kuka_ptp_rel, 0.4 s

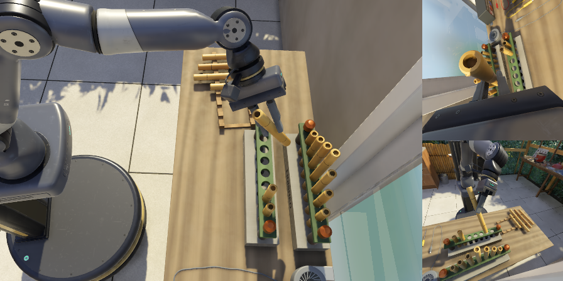R joints 0 42 51 142 -65 -67, 700 -129 305, 36 -56 -74, -87 7 -49, 21. Torso joints 478. Base. Camera 508 -436 903, 9 44 -89, 99 -15 3

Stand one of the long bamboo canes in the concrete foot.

PTP_REL {A1 2.38, A2 4.94, A3 -6.82, A4 0.03, A5 -5.97, A6 -18.69}
GRIP(0.0)
